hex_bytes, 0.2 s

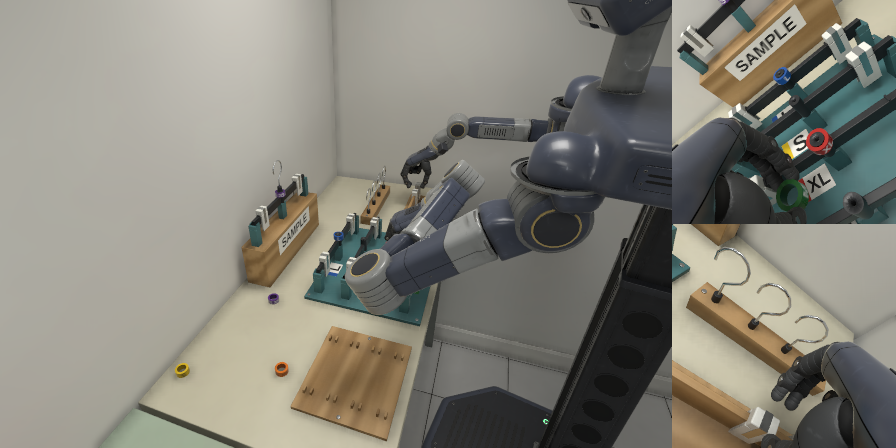R 255 602 1226, 1 100 0, -93 1 36, 29, tips 14 25 124, 23 69 125, 6 69 125, -10 40 66, -21 39 60. L 156 575 815, 0 100 0, 93 0 -36, 20, tips 15 -28 124, 24 -63 126, 6 -63 125, -10 -42 56, -22 -42 51. Base. Camera 698, -2 52 85, 100 3 0

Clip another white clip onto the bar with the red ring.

7FA801803800800800B298008008008008008008008008008008008008008008008EE8F880A800800800F10800800800800800800800800800800800800800800800800800800
